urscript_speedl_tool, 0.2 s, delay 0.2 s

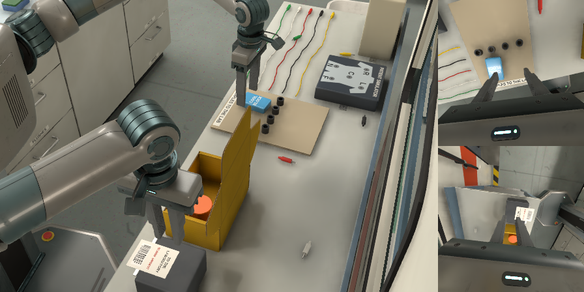R -89 710 530, 4 100 8, -93 1 37, 26. L 79 862 1133, -1 100 -1, -46 -1 -89, 73. Base. Camera 956, 0 69 73, 100 0 0

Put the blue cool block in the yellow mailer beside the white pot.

speedl(in_tool([-0.002, 0.000, 0.000, 0.00, 0.00, 0.00]), a=5) # right
rq_move(204) # right
speedl(in_tool([-0.001, -0.012, 0.002, 0.00, 0.00, 0.00]), a=5) # left
rq_move(104) # left
set_base([0.000, 0.000, 0.00])
